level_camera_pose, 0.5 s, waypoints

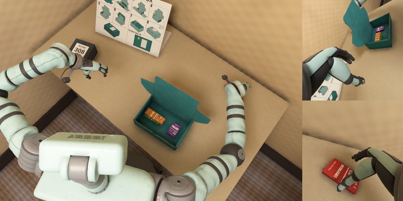R 434 1092 492, -7 97 23, 95 0 31, 80, tips 13 -7 104, 18 84 106, 4 86 105. L -243 885 466, 0 100 0, -97 0 -23, 53, tips 12 -6 105, 18 -72 106, 3 -73 106. Base. Camera 1144, -1 93 37, 100 1 0
R608773373493597523595500531080t500500500i500500500m500500500 L439721366500600500403500477053t500500500i500500500m500500500 B500500500

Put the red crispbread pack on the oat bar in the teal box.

R608782373493597523595500531068t500505500i500494499m500490500 L439721366500600500403500477054
